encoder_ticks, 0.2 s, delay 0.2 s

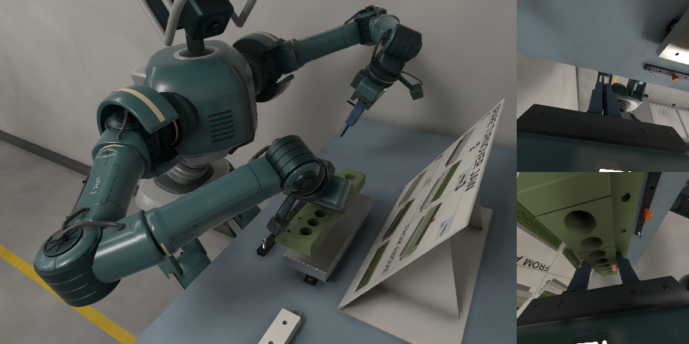R joints 84 57 -72 116 -67 69 -33, 406 -107 142, 0 64 -77, -100 1 0, 45. L joints 108 45 -93 108 -51 107 -111, 331 180 171, -43 1 -90, 0 -100 -1, 5. Torso joints 325. Base. Camera 629 -627 586, -49 68 -55, 83 55 -6
3000,2697,1226,3364,1287,2829,1673,45,3281,2564,994,3279,1470,3265,780,5,325,0,0,2048

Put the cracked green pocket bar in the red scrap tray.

2952,2881,1280,3311,1385,2918,1476,35,3282,2564,994,3280,1470,3265,781,0,325,0,0,2048
